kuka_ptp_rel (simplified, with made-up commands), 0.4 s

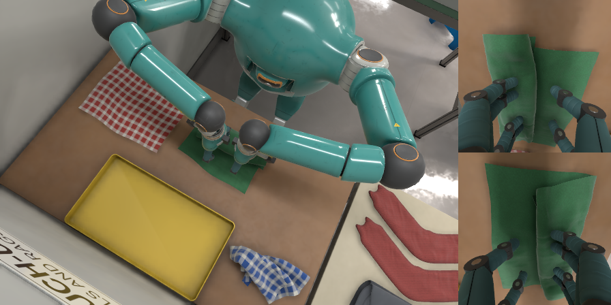R joints 141 53 -97 111 113 -71 -101, 431 -30 829, -8 6 -100, -100 -4 7, 50, tips 0 -33 145, 12 34 147, -12 34 147. L joints 140 57 -97 117 -69 71 85, 421 51 828, -6 -6 -100, 100 3 -7, 51, tips 0 34 145, 12 -34 147, -12 -34 146. Torso joints 310. Base. Camera 700 101 1669, -31 -10 -95, -49 87 7

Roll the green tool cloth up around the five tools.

R: PTP_REL {A1 2.29, A2 -0.14, A3 -0.82, A4 4.15, A5 -4.36, A6 0.98, A7 5.79}
R: GRIP(37.0)
R: SET_thumb({thumb_x 0.0, thumb_y 0.5, thumb_z 0.1})
R: SET_index({index_x 0.0, index_y -3.4, index_z 0.1})
R: SET_middle({middle_x 0.0, middle_y -3.5, middle_z 0.1})
L: PTP_REL {A1 -3.36, A2 -1.23, A3 3.41, A4 -10.17, A5 7.86, A6 2.46, A7 -10.57}
L: GRIP(40.5)
L: SET_thumb({thumb_x 0.0, thumb_y -3.3, thumb_z 0.1})
L: SET_index({index_x 0.0, index_y 3.4, index_z 0.1})
L: SET_middle({middle_x 0.0, middle_y 2.9, middle_z 0.1})
